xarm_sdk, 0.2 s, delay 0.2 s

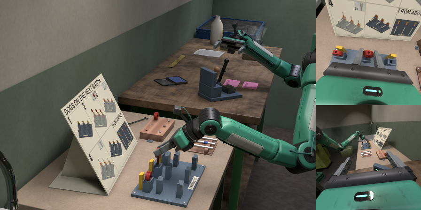R 591 -9 296, -19 98 -7, 98 19 7, 110. L 405 837 110, 74 23 -63, 29 -96 -1, 32. Base. Camera -425 2154 812, 51 -79 -33, -83 -56 6
right.set_servo_cartesian([591.1, -9.5, 296.2, 134.3, -84.1, 146.6])
right.set_gripper_position(850)
left.set_servo_cartesian([405.1, 836.7, 109.7, -179.0, -50.8, 16.1])
left.set_gripper_position(250)
base.move(0.0, 0.0, 0.0)

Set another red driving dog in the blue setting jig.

right.set_servo_cartesian([591.0, -9.4, 296.3, 133.6, -84.1, 147.3])
left.set_servo_cartesian([405.0, 836.7, 79.2, -177.8, -51.0, 15.2])
left.set_gripper_position(175)
base.move(0.0, -0.1, 0.0)
